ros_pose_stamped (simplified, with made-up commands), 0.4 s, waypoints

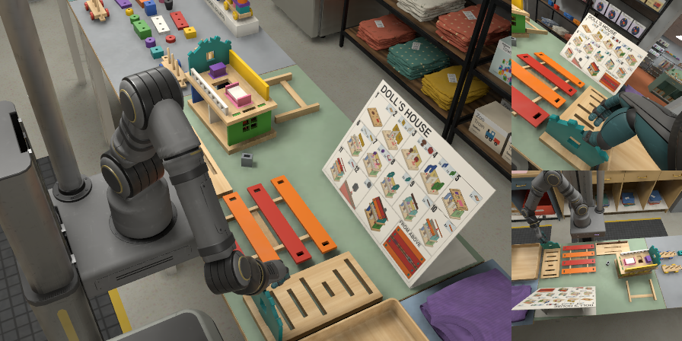R 222 -281 146, -1 24 -97, 100 0 -1, 17, tips 13 24 104, 20 54 105, 5 54 106. Base. Camera -86 -856 1103, 32 64 -70, 90 -44 0
pose: {position: {x: 0.2224, y: -0.2813, z: 0.1457}, orientation: {x: -0.700, y: -0.703, z: -0.085, w: 0.089}}
gripper: {position: 0.0173}
thumb: {thumb_x: 0.0129, thumb_y: 0.0241, thumb_z: 0.1042}
index: {index_x: 0.0201, index_y: 0.0538, index_z: 0.1051}
middle: {middle_x: 0.0053, middle_y: 0.0543, middle_z: 0.1058}
base: {forward: 0.0000, left: 0.0000, turn_left: 0.000}

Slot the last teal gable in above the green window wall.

pose: {position: {x: 0.2240, y: -0.2786, z: 0.1091}, orientation: {x: -0.700, y: -0.703, z: -0.088, w: 0.089}}
gripper: {position: 0.0175}
thumb: {thumb_x: 0.0129, thumb_y: 0.0235, thumb_z: 0.1044}
middle: {middle_x: 0.0053, middle_y: 0.0544, middle_z: 0.1058}
base: {forward: 0.0000, left: -0.0001, turn_left: 0.000}
